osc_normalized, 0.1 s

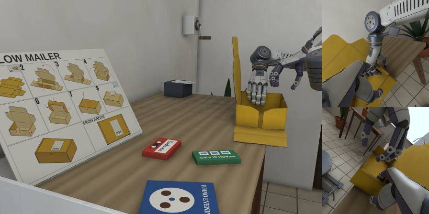R 575 -127 818, -1 10 -99, -10 99 11, 30, tips 15 25 123, 20 70 125, 4 69 125, -12 71 121, -28 69 110. L 486 -93 903, 9 -1 -100, -97 24 -8, 47, tips 16 -21 124, 21 -81 126, 4 -86 125, -13 -90 121, -28 -92 108. Base. Camera 483 1091 1079, 40 -89 -24, -91 -41 0

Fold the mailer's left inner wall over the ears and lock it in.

[0.003, 0.002, 0.106, -0.012, 0.003, 0.000, -0.44, 0.000, 0.000, 0.000, 0.003, 0.015, -0.001, 0.000, 0.000, 0.000, 0.000, 0.015, -0.002, 0.002, 0.007, 0.000, 0.001, 0.157, 0.037, -0.015, -0.040, -0.124, -0.48, 0.000, 0.000, 0.000, 0.000, 0.000, 0.000, 0.000, 0.000, 0.000, 0.000, 0.000, 0.000, 0.000, 0.000, 0.000, 0.000, 0.000, 0.000]
